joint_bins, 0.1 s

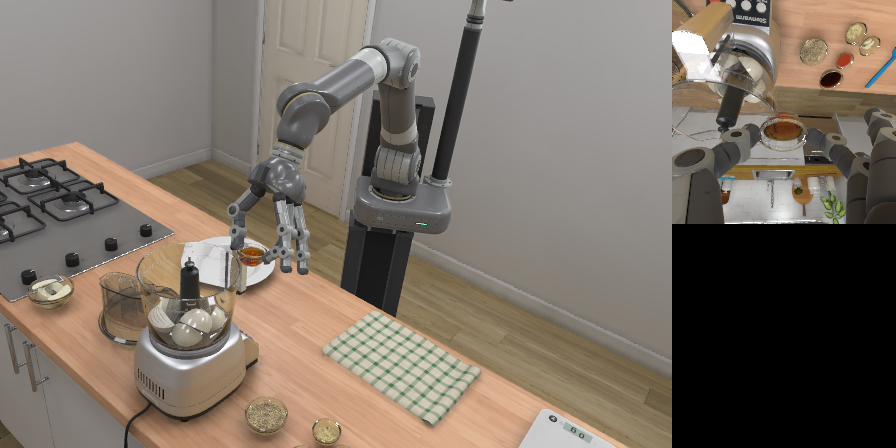R joints 18 26 -11 74 -8 58 -104, 729 -314 370, 46 -22 -86, 50 86 5, 53, tips 0 -40 176, 30 100 175, 0 36 178, -30 100 175. Torso joints 833. Camera 1639 -170 957, -87 1 -49, -6 99 12

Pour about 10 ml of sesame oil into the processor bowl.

135 131 129 125 132 126 122 64 128 128 128 128 128 128 128 128 128 128 128 128 128
